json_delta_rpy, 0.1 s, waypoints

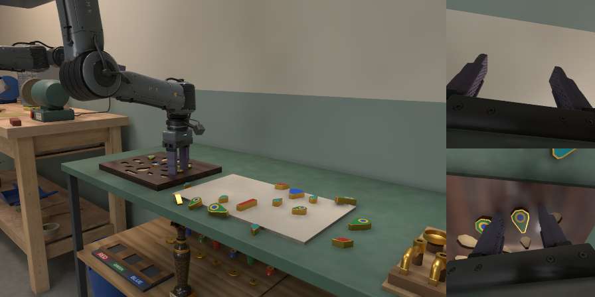R 356 -190 34, 0 0 -100, -96 -27 0, 51. L 414 246 340, 98 -3 -17, 4 100 4, 94. Base. Camera -305 -985 323, 72 66 -21, 68 -74 1

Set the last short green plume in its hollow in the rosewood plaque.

{"right": {"position": {"x": 0.0, "y": 0.0, "z": 6.5}}, "base": {"forward": 0.1, "left": 0.0, "turn_left": 0.0}}
